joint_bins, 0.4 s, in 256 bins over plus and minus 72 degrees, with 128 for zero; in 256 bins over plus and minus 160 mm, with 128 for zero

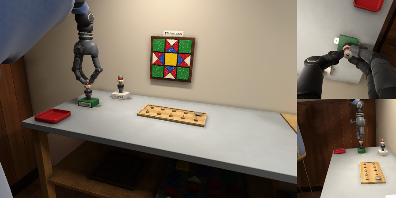R joints 127 -13 -112 90 -59 36 75, 624 331 126, -1 0 -100, -51 86 0, 10, tips 0 -16 175, 15 16 177, -15 15 177. Torso joints 464. Camera 105 -457 331, 74 60 -31, 64 -77 3

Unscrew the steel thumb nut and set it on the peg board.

137 124 117 130 147 135 56 0 128 128 128 128 128 128 128 128 128 128
